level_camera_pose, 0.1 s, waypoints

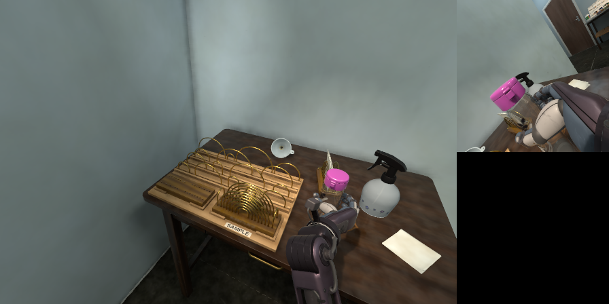R 259 384 397, 10 18 98, 99 0 -10, 58, tips 13 4 104, 18 74 105, 3 76 105, -10 76 102, -24 82 89. Base. Head 14 32. Camera 1266, 0 53 85, 100 0 0
R565596349510518598599500490058t500500500i500500500m500500500r500500500l500500500 B500500500 E500500

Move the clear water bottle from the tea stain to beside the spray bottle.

R565596349510517598599499490053t500503500i500495500m500496500r500496500l500499500
